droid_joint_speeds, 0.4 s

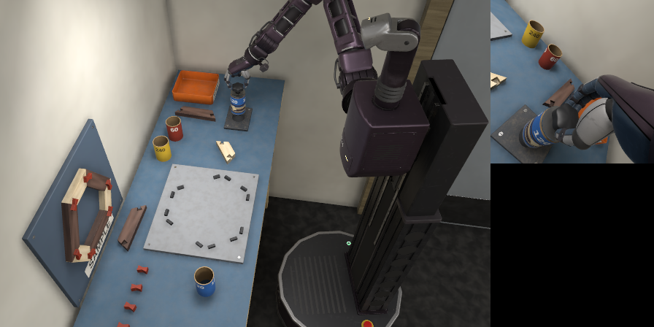R joints -11 128 -29 119 44 -11 83, 404 -404 161, 0 0 -100, 100 -9 0, 31, tips 13 17 104, 20 61 106, 5 61 106, -8 33 51, -17 33 46. Torso joints 691. Base. Camera 432 793 1165, -3 -64 -77, -100 5 0

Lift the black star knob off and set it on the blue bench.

[-0.50, 0.08, 0.06, -0.82, -0.95, 1.82, -0.52, 0.79, 0.000, 0.000, 0.000, 0.000, 0.000, 0.000, 0.000, 0.000, 0.000, 0.000, 0.000, -0.003, 0.000, 0.000, -0.003, 0.000, 0.000, 0.000, 0.000]
